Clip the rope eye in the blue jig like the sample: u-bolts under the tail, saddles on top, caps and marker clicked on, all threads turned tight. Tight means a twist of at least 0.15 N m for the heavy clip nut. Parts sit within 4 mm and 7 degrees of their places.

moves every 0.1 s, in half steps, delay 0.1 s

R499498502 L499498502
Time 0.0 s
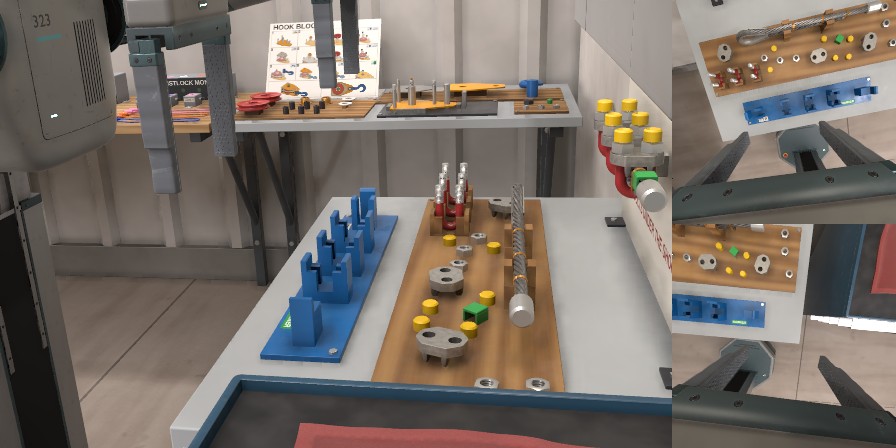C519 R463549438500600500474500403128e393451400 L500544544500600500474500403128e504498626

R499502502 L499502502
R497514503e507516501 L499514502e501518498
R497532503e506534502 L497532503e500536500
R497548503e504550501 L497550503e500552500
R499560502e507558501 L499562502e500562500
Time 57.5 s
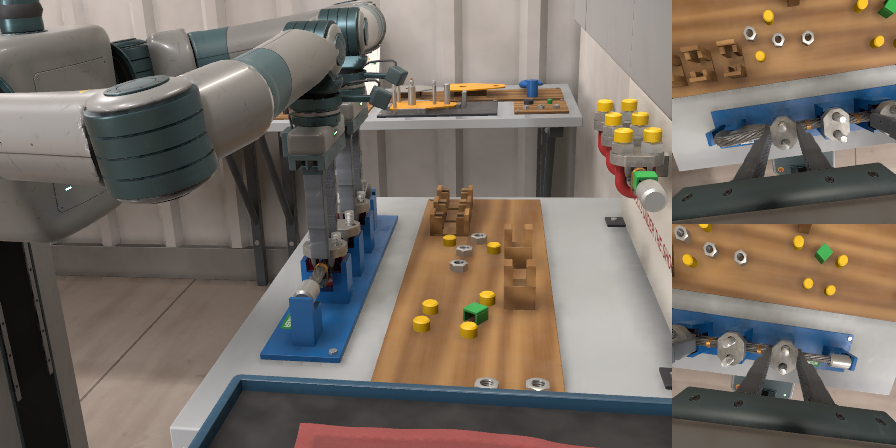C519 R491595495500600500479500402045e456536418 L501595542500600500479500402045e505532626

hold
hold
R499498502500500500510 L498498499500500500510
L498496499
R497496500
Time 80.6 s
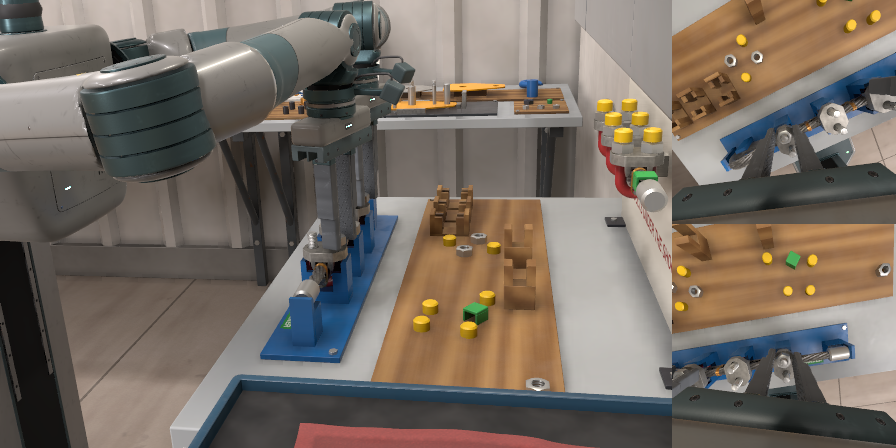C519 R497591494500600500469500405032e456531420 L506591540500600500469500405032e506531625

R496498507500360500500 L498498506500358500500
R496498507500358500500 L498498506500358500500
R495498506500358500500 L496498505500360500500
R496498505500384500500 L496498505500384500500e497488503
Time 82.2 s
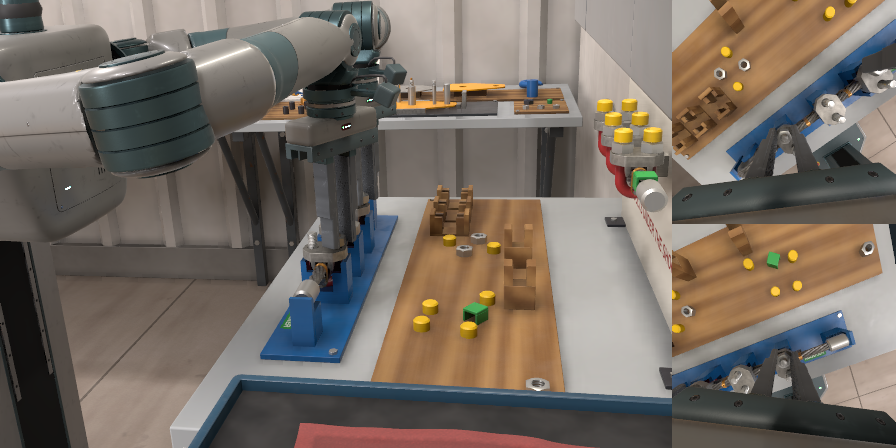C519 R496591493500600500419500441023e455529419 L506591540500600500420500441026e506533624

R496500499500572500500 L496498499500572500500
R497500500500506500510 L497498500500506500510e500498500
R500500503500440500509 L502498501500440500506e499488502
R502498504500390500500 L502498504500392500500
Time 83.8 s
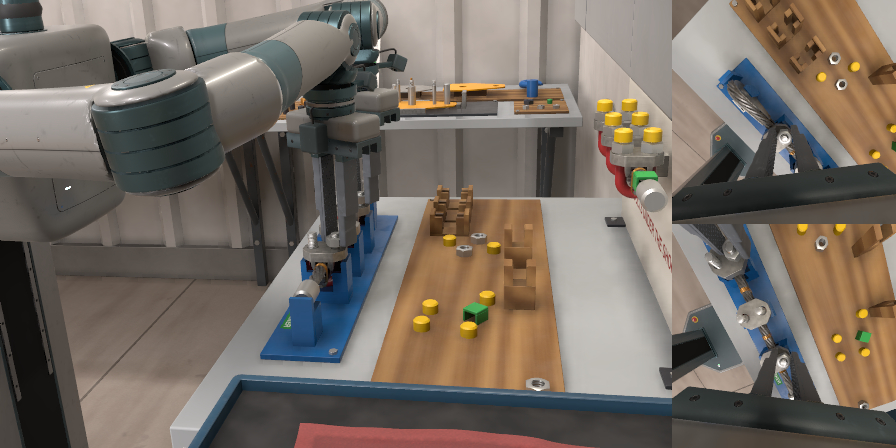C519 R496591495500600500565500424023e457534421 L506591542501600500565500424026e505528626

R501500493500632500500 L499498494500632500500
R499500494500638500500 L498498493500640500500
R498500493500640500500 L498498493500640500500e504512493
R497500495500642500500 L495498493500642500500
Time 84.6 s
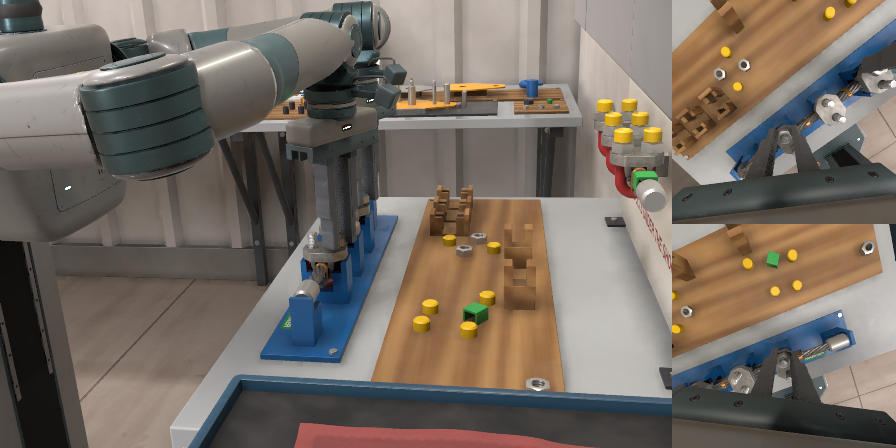C519 R496591493500600499419499441023e456529419 L506592540500600500420500441026e506533624

R496500499501572498500e497494497 L496498499501572498500
hold
R497498500500508500500 L497498500
L497498500500502500500
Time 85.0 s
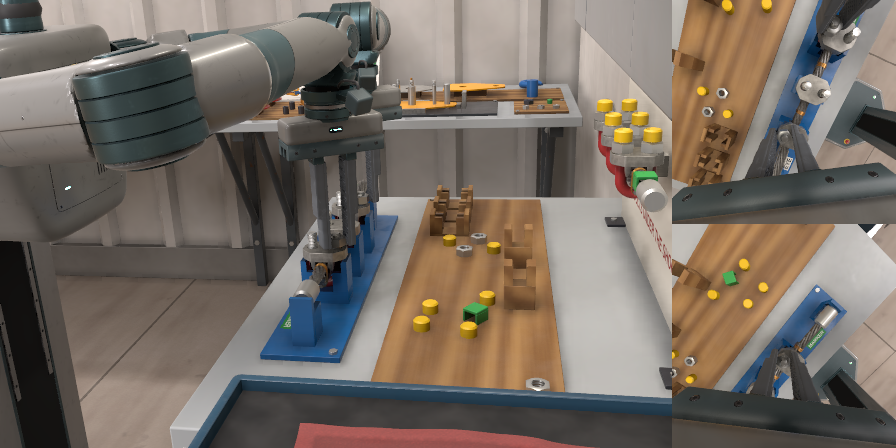C519 R496591493500600500405500469023e455528419 L505592539500600500405500468026e506534624

hold
hold
R500498503500452500510 L499498502500466500510
R503498503500406500509 L500498503500430500506
R505500504500372500500 L502498504500404500500
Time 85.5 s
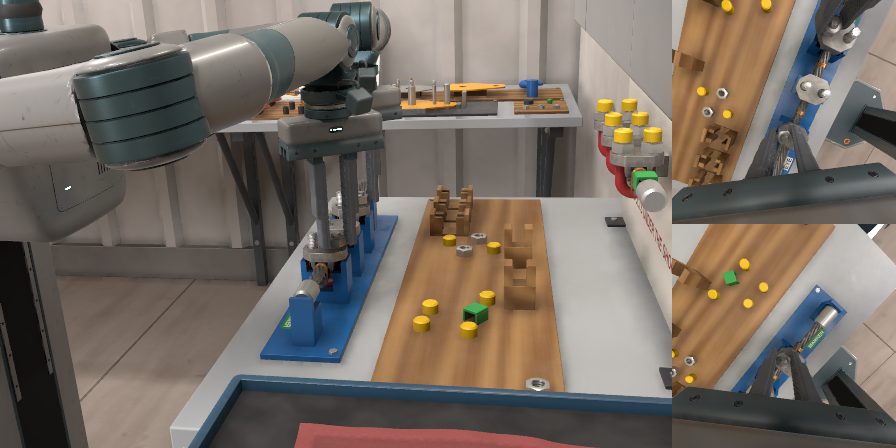C519 R496591493500600500410500456032e455529419 L505592540500600500408500460036e506533624

R503500505500362500500 L502498504500396500500e498488499
R501500506500360500500 L502498504500394500500
R499498507500360500500 L500498503500394500500
R498498506500360500500e506510508 L499498504500394500500
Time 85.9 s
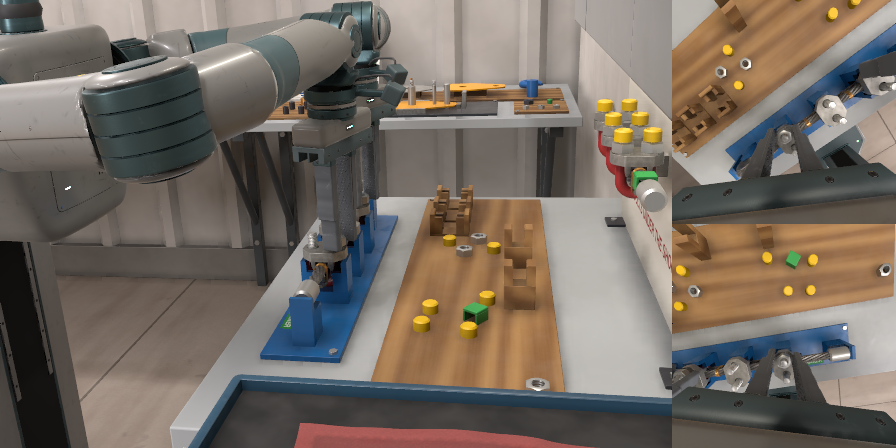C519 R497592494500600500470500405032e456532420 L506592540500600500448500414032e506531625

R496498507500360500500 L499498504500396500500
R495498506500358500500 L498498506500396500500
R495498506500366500500 L498498506500400500500e498490506
R496498505500406500500 L497498503500430500500
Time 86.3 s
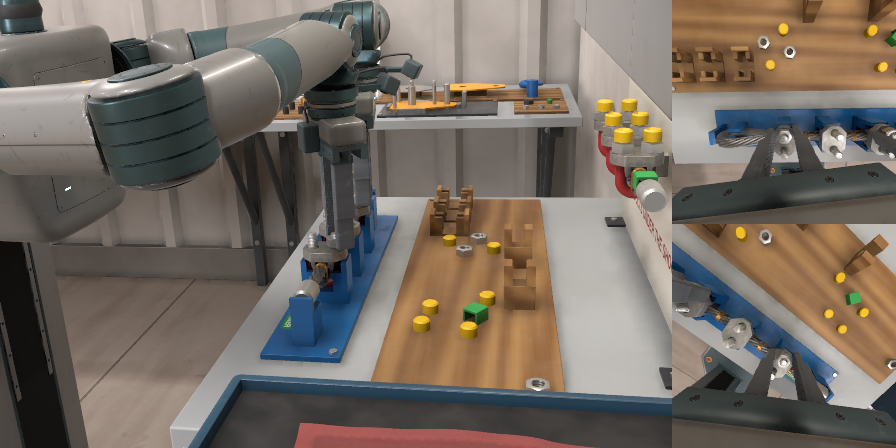C519 R496592495500600500550500414032e457534420 L506592541500600500508500400032e505530625

R497498503500458500468 L499498502500468500468
R498498499500530500500 L498500499500522500500
R501500496498588499500 L498500496500566500500
R501500493498624499500 L498500496500594500500
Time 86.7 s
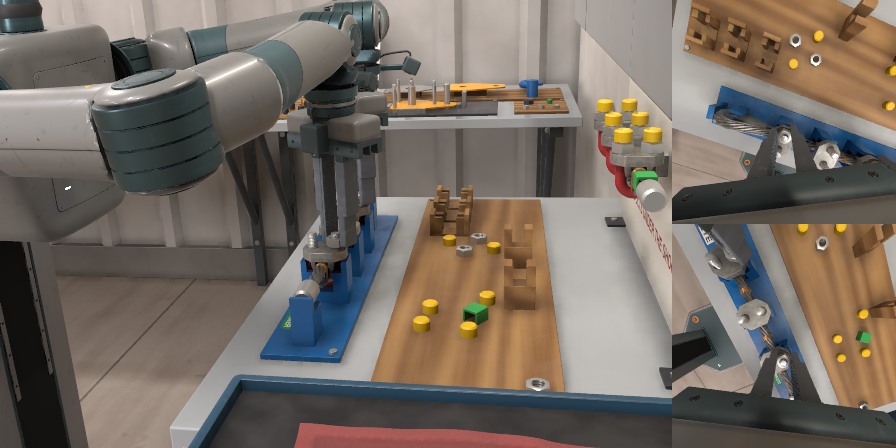C519 R496591495500600500565500424023e457534421 L506592541500600500522500402023e505530625

R501500493500638500500e495486496 L497500495500604500500e504512493
R498500493500640500500 L497500495500606500500
R496500492500640500500 L495500496500606500500
R495500493500640500500 L495500496500606500500
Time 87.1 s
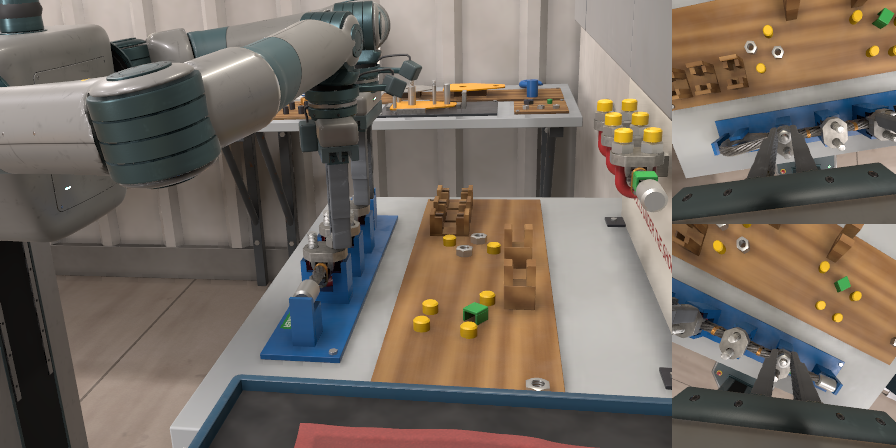C519 R497592494500600500490500401023e456531420 L506592540500600500462500408023e506531625

R494500495500640500500 L494500498500604500500
R493500496500642500500 L494500498500604500500e502510494
R493500496500634500500 L494500498500600500500
R493500499500594500500 L494500498500572500500
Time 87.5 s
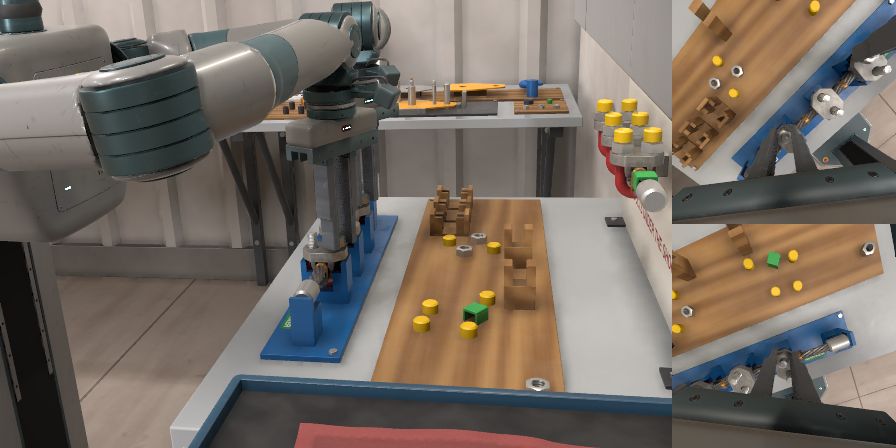C519 R496592493500600500419500441023e455529419 L506592540500600500415500447023e506533624

R496500499500542500510 L496500499500530500510
R499498502500470500509e503500505 L499500502500466500509
R502498504500414500500 L500498503500410500500
R503496505500376500500 L502496504500376500500e498486506
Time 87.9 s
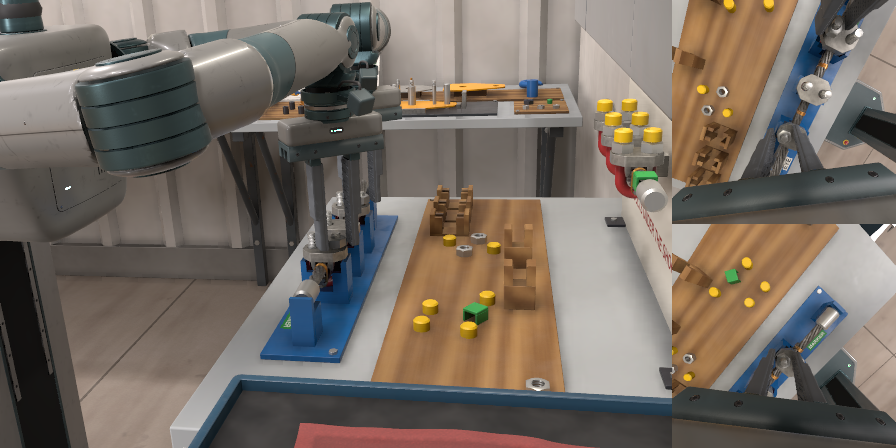C519 R496592493500600499410500456032e455529419 L506592540500600500410500456032e506533624

R503498505500362500500 L502496504500362500500
R501498506500360500500 L502498504500360500500
R501500506500360500500 L501500506500358500500
R499498507500360500500e506512508 L499498507500360500500e498490506
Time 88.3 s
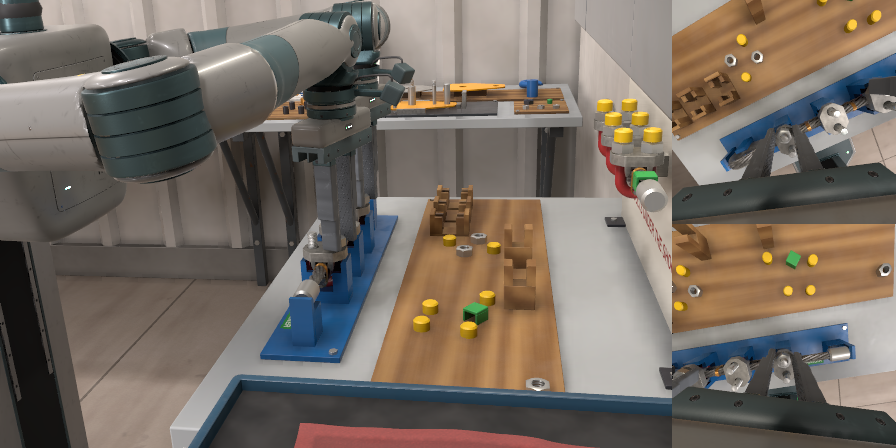C519 R497592494500600500469500405032e456532420 L506592540500600500469500405032e506531625

R498498506500358500500 L496498507500360500500
R495498506500358500500 L495498506498360499500
R493498505500366500500 L495498506498366499500e496488507
R496498505500406500500 L497498503500406500500e497486503
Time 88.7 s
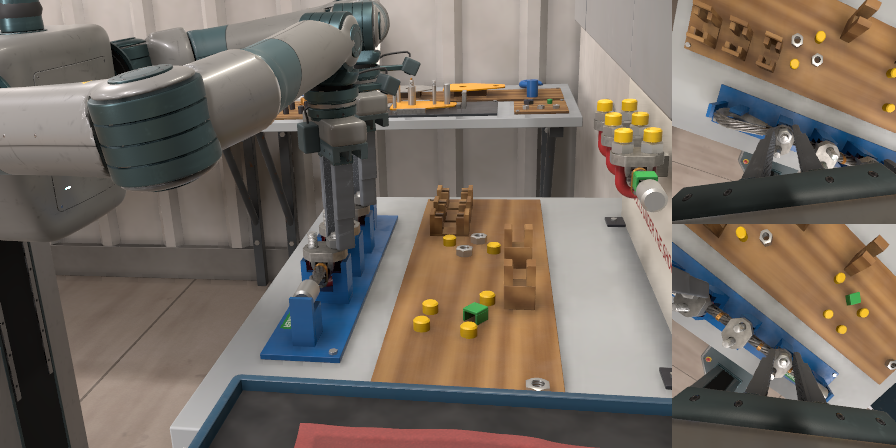C519 R496592495500600500550500414032e457534420 L506592541500600500550500413032e505529626

R497498503500458500468 L497498500499458502468
R498500499500530500500 L500498497500530500500
R501500496498588499500 L500498497500588500500
R499500494498624499500e497486497 L501498496500624500500
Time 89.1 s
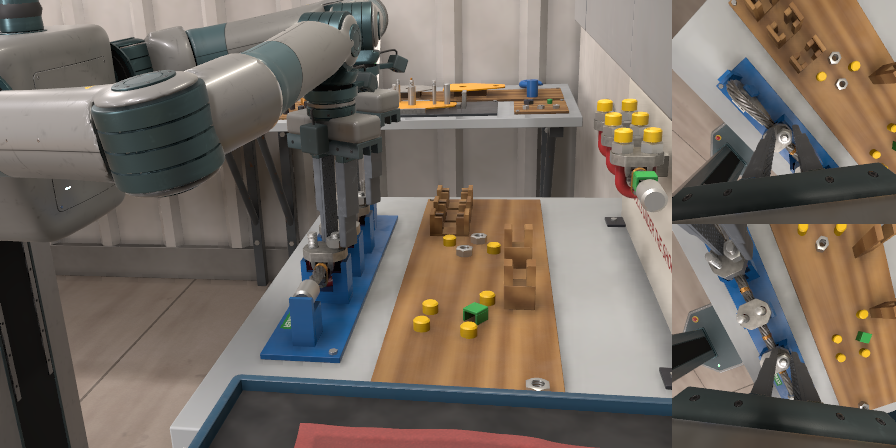C519 R496592495500600500565500424023e457534421 L506592542500600500564500424032e505528626

R499500494500638500500 L499498494500636500500
R498500493500640500500 L498500493501640498500
R498500493500642500500 L498500493501640498500e505516491
R495500493500642500500 L495500493500640500500
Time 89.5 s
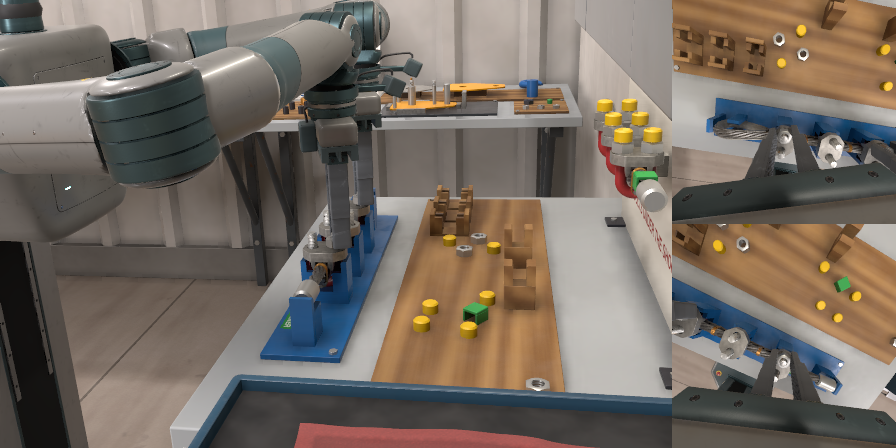C519 R497592494500600500490500400023e456531420 L506592541500600500490500401026e506531625

R494500495500642500500 L494500495500640500500
R493500496500640500500e494488495 L494500495500642500500e504512495
R493500496500632500500e494486495 L493500496500634500500e504512493
R494500498501594498500 L494500498500594500500e501506498
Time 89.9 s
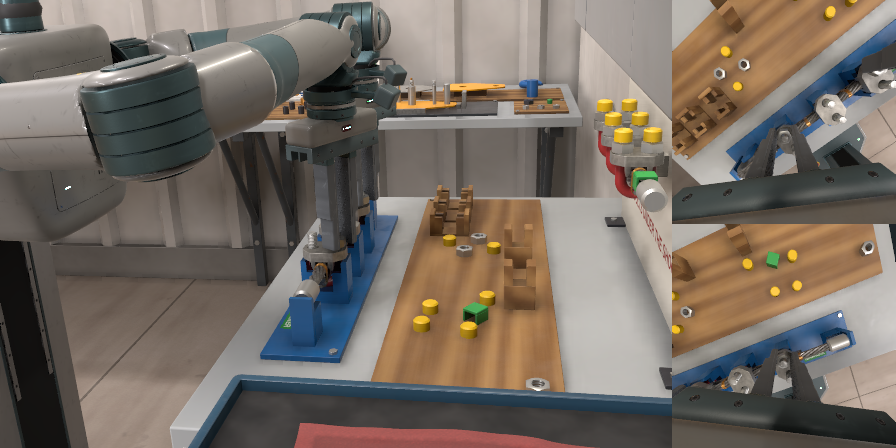C519 R496592493500600499419499441023e455529419 L506592540500600500419500441026e506533624

R496500499501542498510 L496500499500542500510
R499500502500470500509 L499500502500470500506
R502500504500412500500 L502500501500412500500
R503498505500376500500 L502498504500376500500
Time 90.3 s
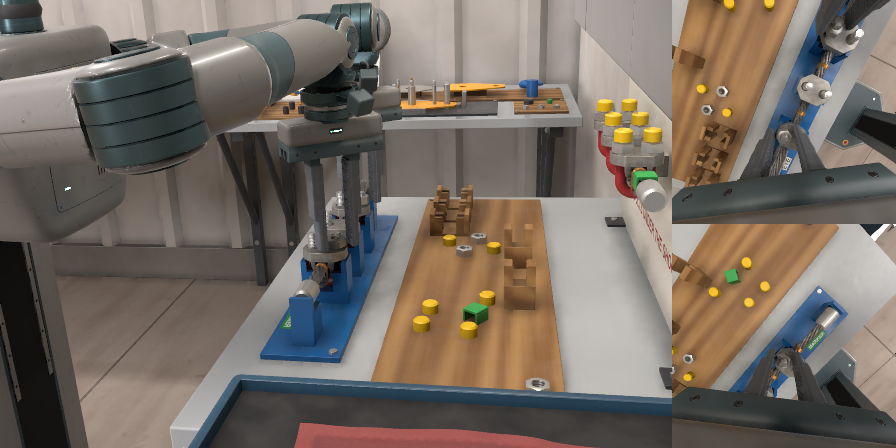C519 R496592493500600500410500456032e455529419 L506592540500600500410500456032e506533624

R503498505500364500500 L503498505500364500500
R501498506500360500500e506512508 L501498506500360500500e498486506
R501498506500360500500 L501498506500360500500
R499498507500360500500 L498498506500358500500
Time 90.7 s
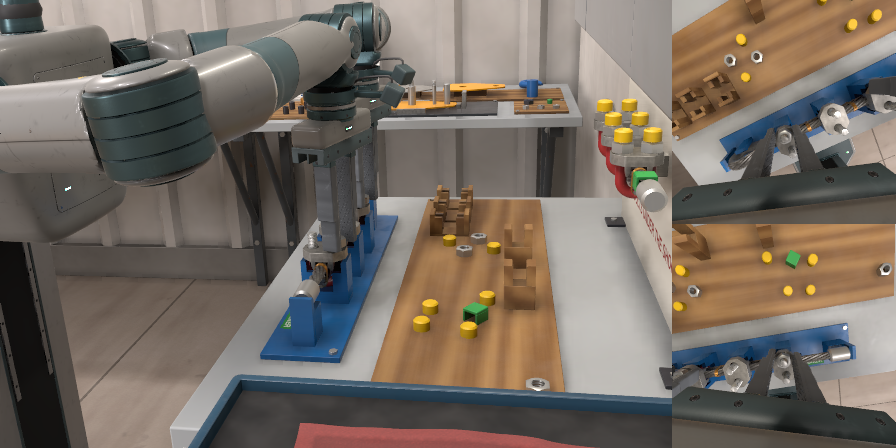C519 R497592494500600500469500405032e456532420 L506592540500600500469500405032e505531625

R496498507500360500500 L496498507500358500500
R495498506500358500500 L496498507498358499500e496488507
R495498506500366500500 L495498506498368499500e496486507
R496498505500406500500 L495498503500406500500
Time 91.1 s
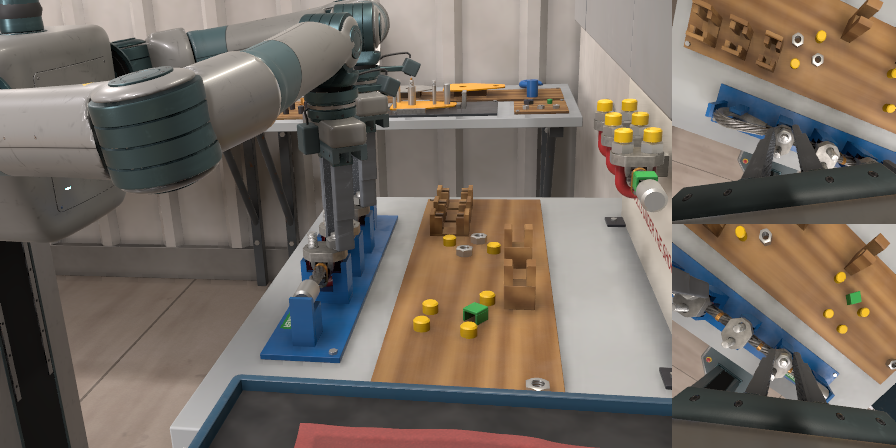C519 R496592495500600500550500414032e457534420 L506592542500600500551500414032e505528626

R496498502500458500468 L497498500500458500468
R498500499498530499500 L500498497500530500500
R501498496498588499500 L501498496500588500500
R501500493500624500500e497490497 L501498496500624500500
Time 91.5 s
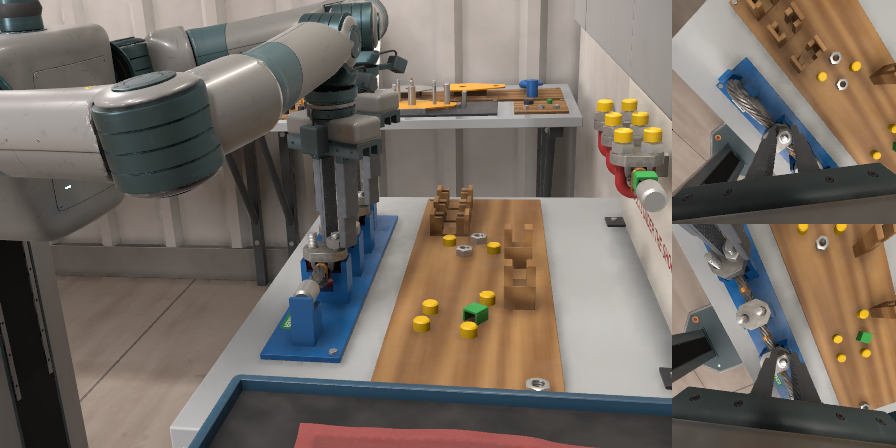C519 R496592495500600500565500424023e457534421 L506592542500600500565500424026e505529626

R501500493500638500500 L499498494500638500500
R498500493500640500500 L498498493500640500500e504512493
R497500495500640500500 L498498493500642500500
R495500493500640500500 L497498495500640500500
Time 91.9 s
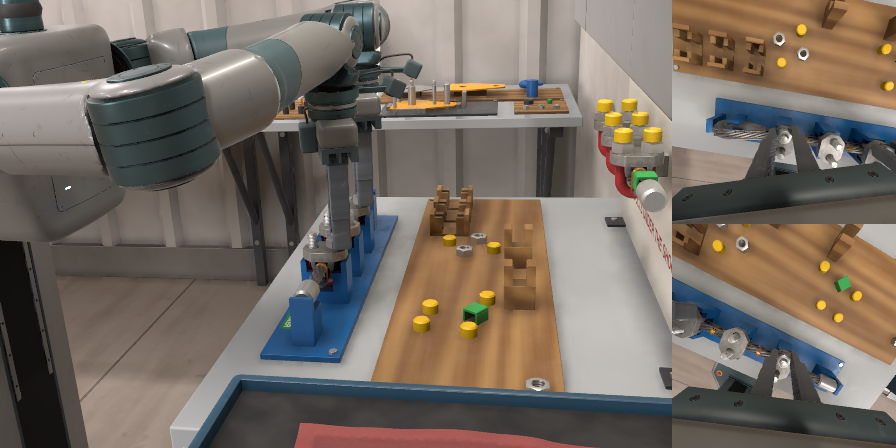C519 R497592494500600500490500401023e456532420 L506592541500600500490500400026e506531625

R494500495500640500500e495486496 L495498493498640499500
R493500496500642500500 L494498495498640499500
R493500496500634500500 L493498496500634500500e502508494
R494498498500594500500 L494498498500596500500e502506491
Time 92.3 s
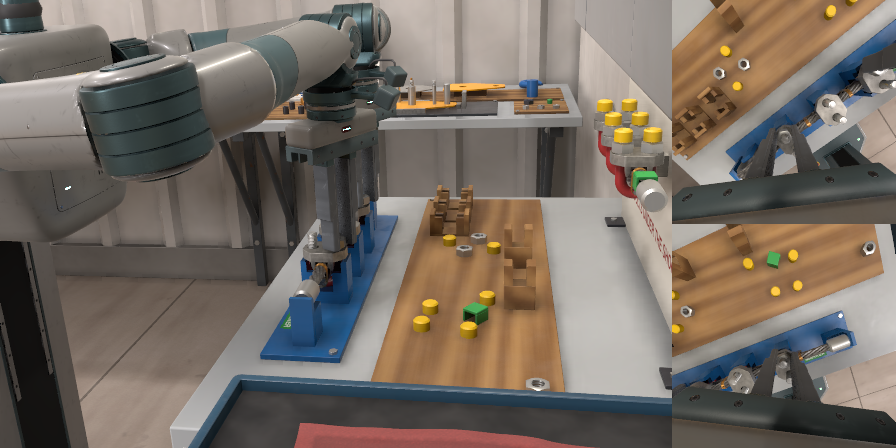C519 R496592493500600499419500441023e455529419 L506592540500600500420500440026e506534624

R496498499500550500500
hold
hold
hold
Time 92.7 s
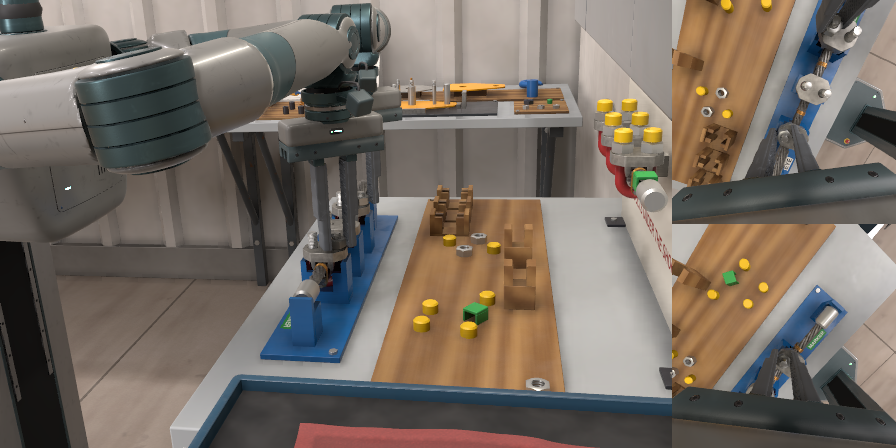C519 R496592493500600499405500469023e455529419 L505592540500600500405500468026e506534624

hold
R500498503500454500510 L500498500500466500510
R502498504502406501509 L502498501500430500505
R502500504502372501500 L500498503500404500500
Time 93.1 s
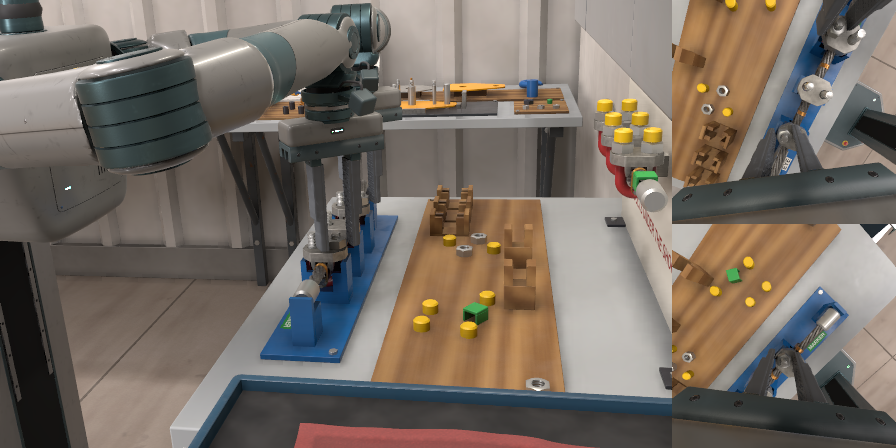C519 R496592493500600499414500449032e456529419 L506592540500600500412500453036e506533624

R502500504500362500500e505512504 L502498504500396500500
R501498506500360500500 L500498503500396500500
R499498507500358500500 L501498506500396500500e498488506
R499498507500358500500 L499498504500396500500
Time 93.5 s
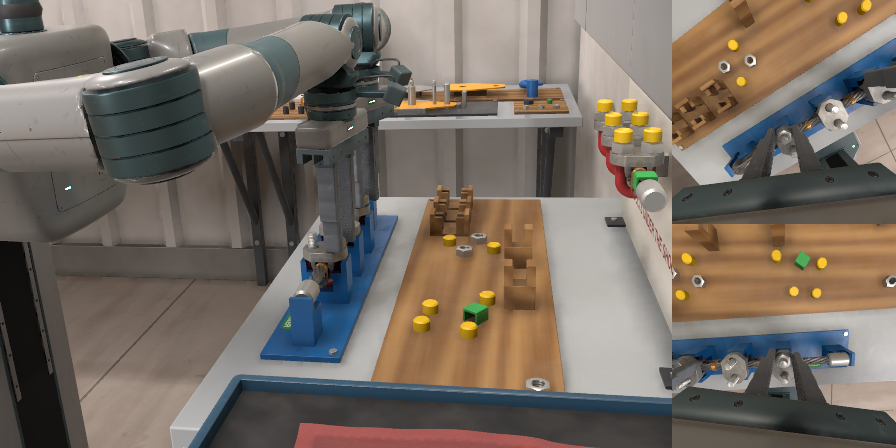C519 R497592494500600500480500402032e456531420 L506592540500600500455500411031e506532624

R496498507500360500500 L499498504500394500500
R496498507500360500500 L497498503500394500500
R495498506500368500500 L498498506500400500500
R496498505500406500500 L497498503498430499500
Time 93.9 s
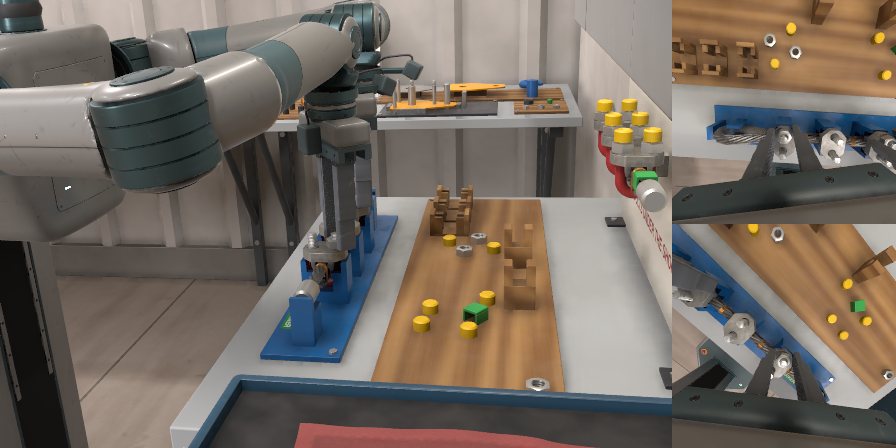C519 R496592495500600500558500419032e457534421 L506592541500600500516500401031e505530625

R496498502500458500468 L497498503498468499468
R498500499500530500500 L498498499500522500500e501500496
R501500496500588500500 L498498496500566500500
R501500493500624500500e497488497 L498498496500594500500
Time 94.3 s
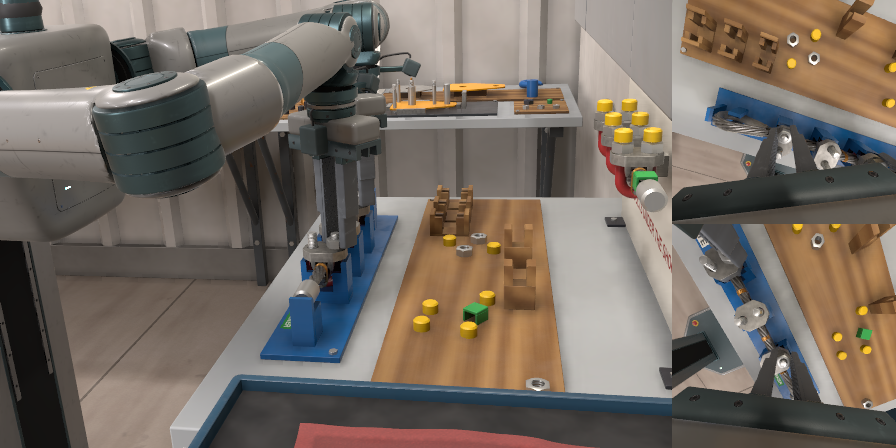C519 R496592495500600500558500418023e457534421 L506592541500600500515500401023e505530626

R498500493500636500500 L497498495500604500500
R498500493498640499500 L497498495500606500500
R495500493498640499500 L495498496500606500500
R495500493500642500500e495488496 L495498496500606500500e502508494
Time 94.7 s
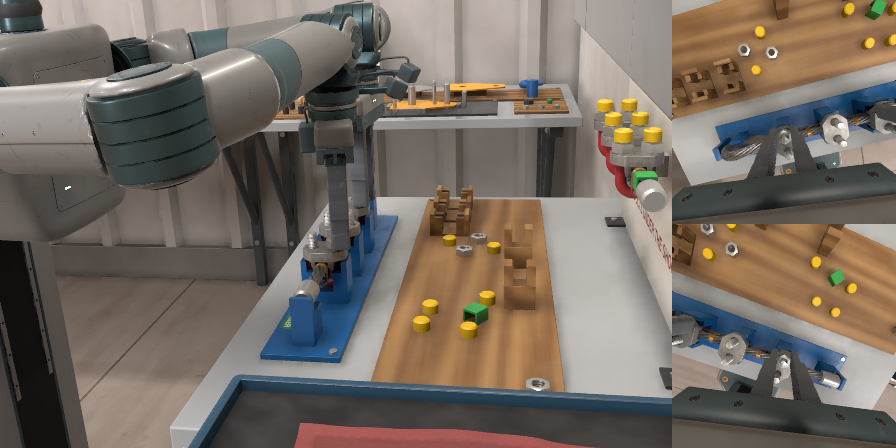C519 R497592494500600500480500402023e457532420 L506592540500600500455500411023e506532625

R494500495500640500500 L495498496500604500500
R493500496500640500500 L494498498501604498500
R493500496500634500500 L494498498501600498500
R494500498500596500500 L496498499500572500500
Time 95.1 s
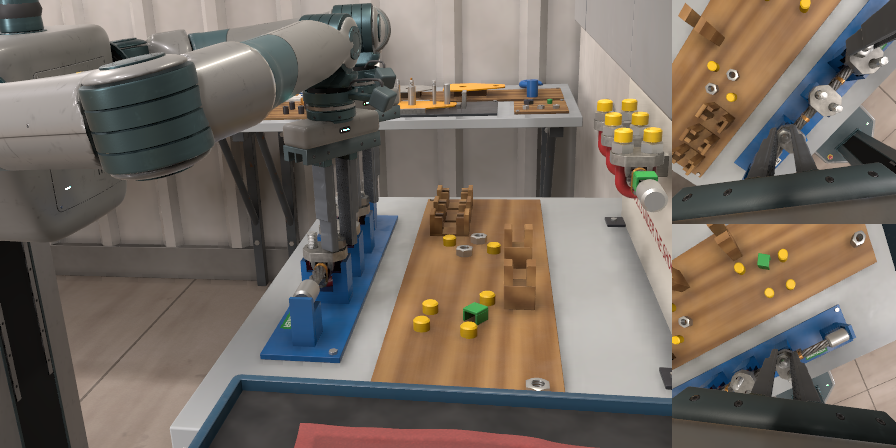C519 R496592493500600499414500449023e456530419 L506592540500600500411500454023e506534624

R496500499500542500510 L497498500500530500510
R499500502500470500509 L499498502500466500509
R502498504500412500500e503508503 L500498503500410500500e499490504
R503498505500376500500 L502498504500376500500
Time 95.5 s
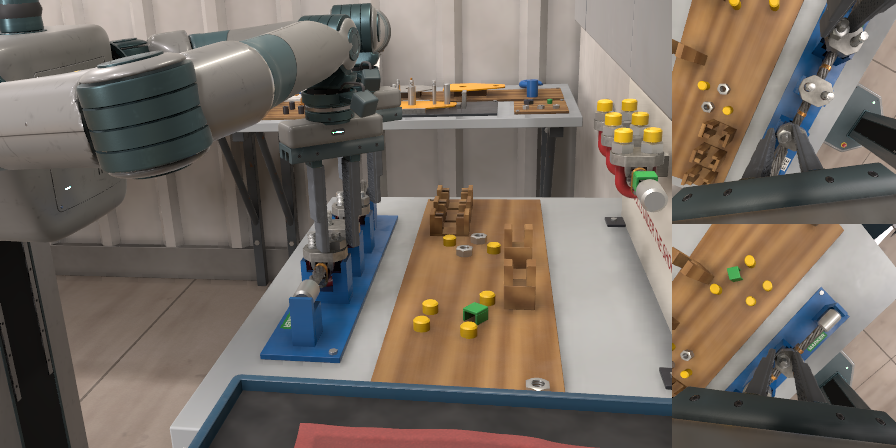C519 R496592493500600499410499456032e455530419 L506592540500600500410500456032e506534624

R503496505500362500500 L502498504500362500500
R501498506500360500500 L501498506500360500500
R501498506502360501500 L501498506500360500500e498490506
R499498507500360500500 L498498506500360500500
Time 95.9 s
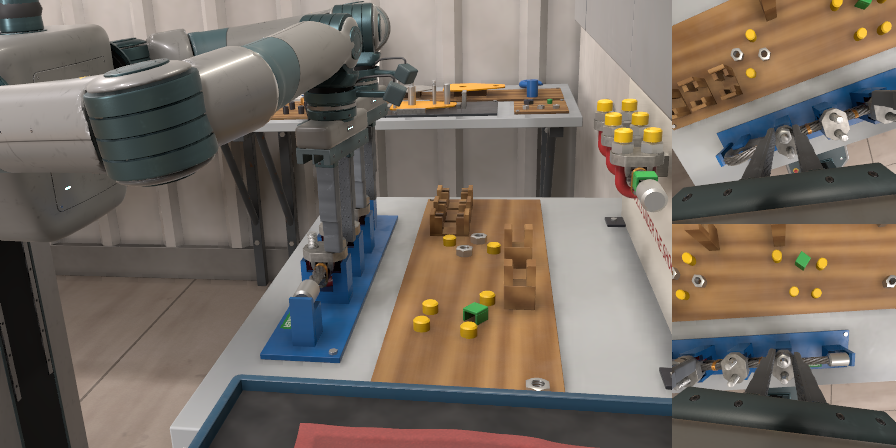C519 R497592494500600500480500402032e457532420 L506592541500600500480500402032e506532625

R496498507500360500500e506510508 L498498506500360500500
R495498506500358500500e506510508 L495498506500358500500
R495498506500366500500e503510503 L495498506500366500500
R496498505500406500500e503510503 L495498503500406500500
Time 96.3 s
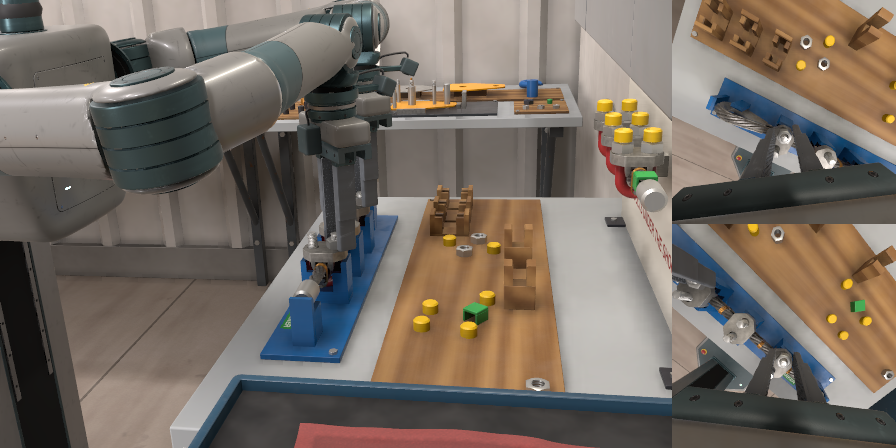C519 R496592495500600500558500419032e457534421 L506592542500600500558500419032e505529626

R496500502500458500468 L497500500500458500468
R498500499500530500500 L500498497498530499500
R500500497500588500500 L500498497498588499500e501508498
R499500494500624500500 L501498496500624500500
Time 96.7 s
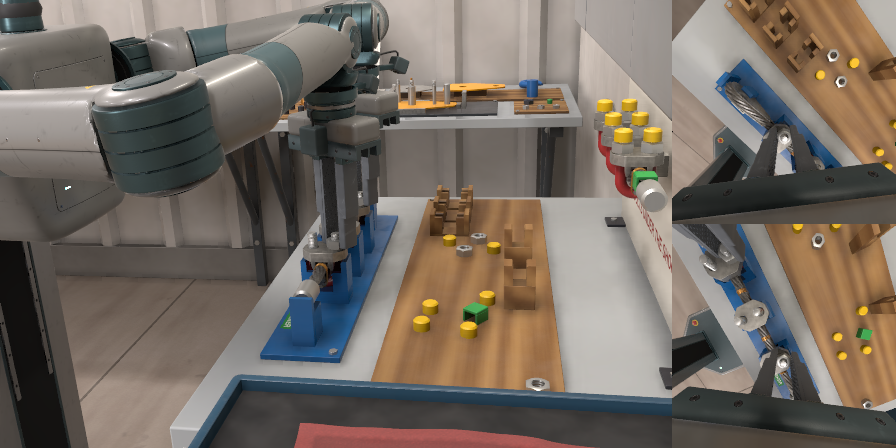C519 R496592495500600500558500418023e457534421 L506592542500600500558500418023e505529626

R499500494500638500500 L501498493500638500500
R498500493500640500500e497490497 L498498493500640500500
R498500493500640500500 L498498493500640500500
R495500493500640500500 L497498495500640500500e503512490
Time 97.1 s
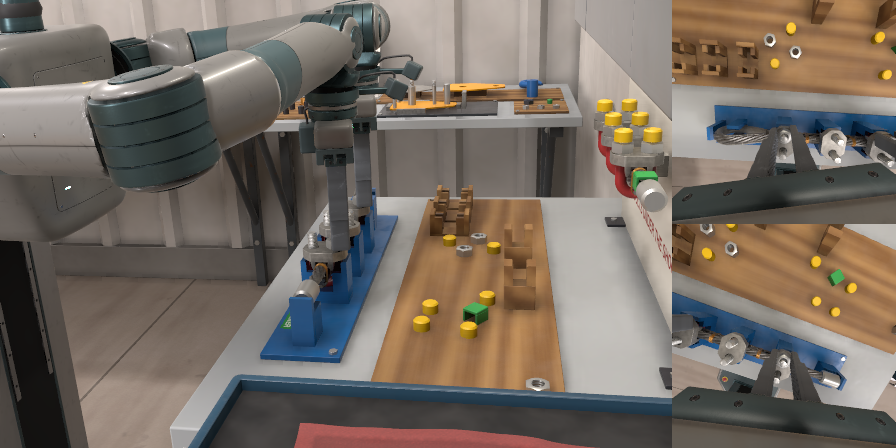C519 R497592494500600500480500402023e457532420 L506592541500600500480500402023e506532625

R494500495500642500500 L495498493500640500500
R493500496500642500500e495486496 L494498495500642500500
R493500496500634500500 L493498496500634500500
R494500498501594498500 L494498498500594500500
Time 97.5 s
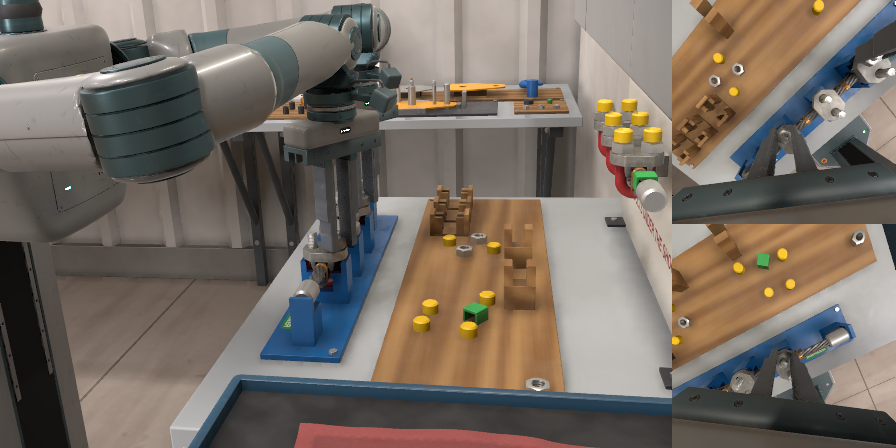C519 R496592493500600499414499449023e456530419 L506592540500600500414500449023e506534624

R496500499501542498510 L496498499500542500510
R499500502500470500509 L499498502500470500509
R502500504500412500500 L502498501500412500500e499492504
R502498507500376500500 L502498504500376500500
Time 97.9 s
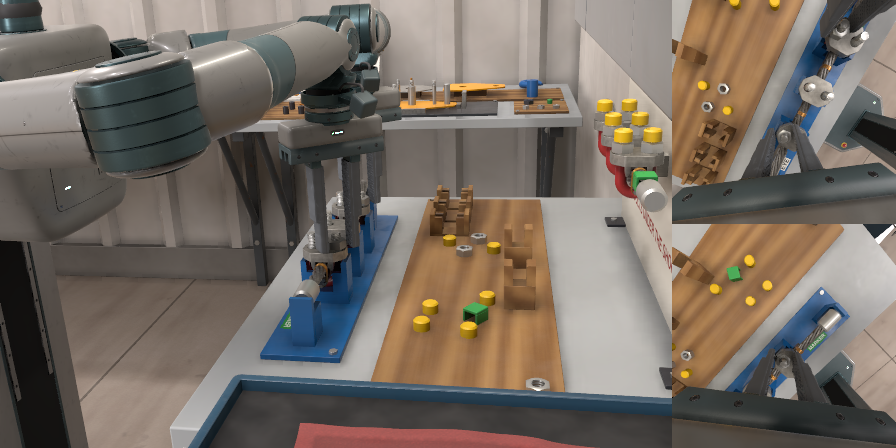C519 R496593493500600500414500448032e456530419 L506592540500600500414500448032e506534624

R501496506500364500500 L502498504500364500500
R499496504500360500500e505512507 L501498506500360500500e499488504
R499498504500360500500 L501498506499360502500
R498498506500358500500 L499498507497358500500
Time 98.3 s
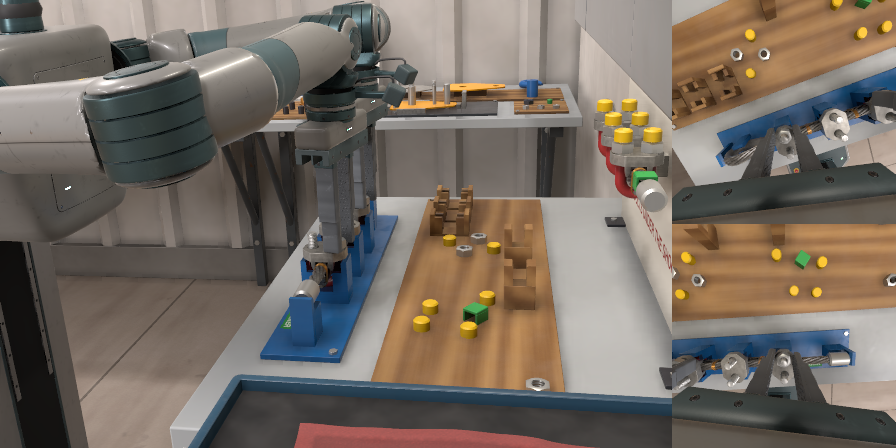C519 R496592494500600500479500402032e456532420 L506592540500600500480500402032e506531625

R498500506500358500500 L496500507500358500500e497488510
R496498505500358500500 L496498507500358500500e496486507
R495498503500368500500 L495498506500368500500e497488503
R495498503500406500500 L495498503500406500500e499494502
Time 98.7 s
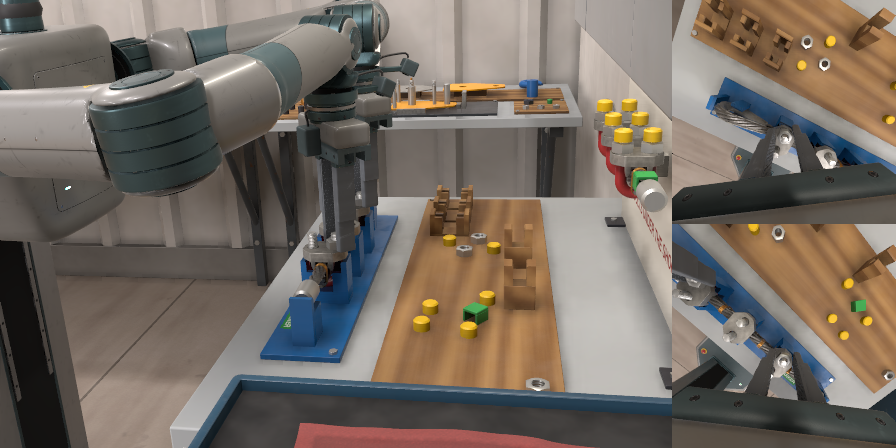C519 R496592495500600500558500419032e457535420 L506592542500600500559500419032e505529626

R496498502500458500468 L497498500500458500468
R498500499500528500500 L500498497500530500500
R500500497500584500500e498494499 L501498496500588500500
R498500496498620499500 L499498494500624500500
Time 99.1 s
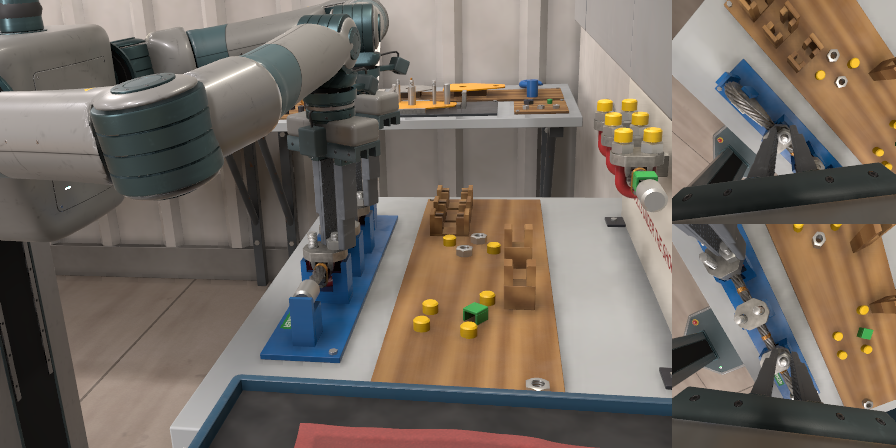C519 R496592495500600500559500419023e457535420 L506592542500600500558500419023e505529626

R498500496498632499500 L499498494498638499500e503514490
R498500496498630499500 L498498493500640500500
R498500496500626500500 L497498495500642500500
R497500497500614500500e497488497 L495498493500640500500
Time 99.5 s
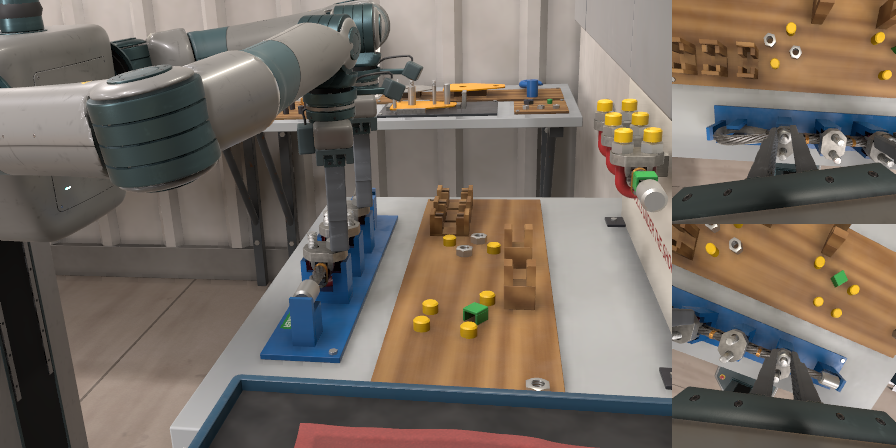C519 R496592494500600500486500401023e457533420 L506593540500600500480500402023e506532625

R497500497500600500500 L494498495500640500500e503512497
R496500499498582499500 L494498495500640500500e503510497
R497500500500566500500 L493498496500634500500e502508494
R497500500500548500500 L494498498500596500500e502510494
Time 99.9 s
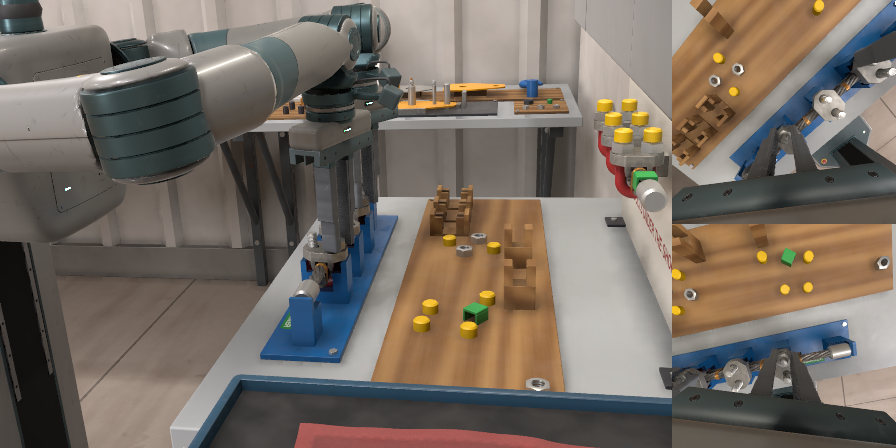C519 R496592493500600500439500421023e456530419 L506593540500600500414500449023e506533624

R497500500500536500500
hold
hold
hold
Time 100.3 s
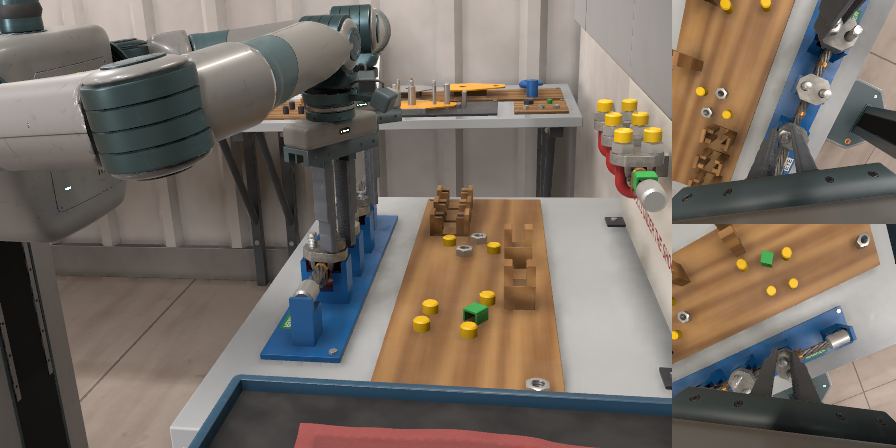C519 R496592493500600499428499430023e456530419 L505593539500600500405500468023e506534624

hold
R499498502501504498510 L499498502500454500510
R499496502501502498509 L500498503500408500509
L502498504500372500500
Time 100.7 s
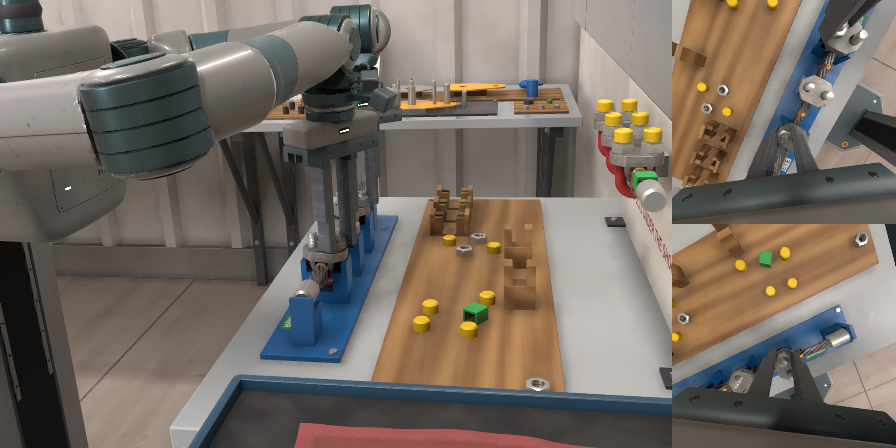C519 R496592494500600499427500431032e456530419 L506593540500600500414500449032e506534624

R497492500 L503498505500362500500e498488506
R497482500 L502498507500360500500
R498468496 L501498506499360502500
R507458472500496500500 L498498506499358502500
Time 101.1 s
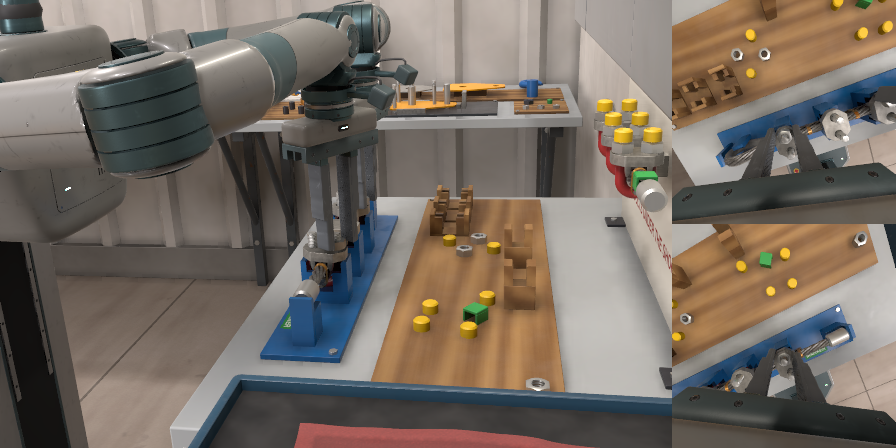C519 R496590493500600500427500431032e455529419 L506593541500600500479500402032e506531625

R516456443500492500500 L498498506500358500500e498488506
R526472405500482500500 L495498506500358500500
R533494377500474500505 L495498503500368500500
R539512361500466500500 L495500503500406500500
